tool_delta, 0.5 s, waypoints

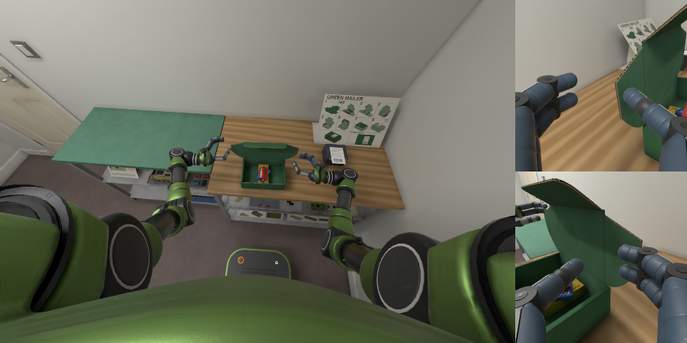R 205 715 472, -70 3 71, 71 -6 70, 36, tips 0 -27 146, 12 26 146, -12 26 146. L -168 705 558, 78 -3 63, 61 29 -74, 48, tips 0 32 145, 12 -33 147, -12 -32 146. Base. Camera 1702, 0 87 50, 100 0 0

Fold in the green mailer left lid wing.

R497579510495499507501t500500500i500500500m500500500 L489495497502493466481t500492499i500508500m500508500 B500500500
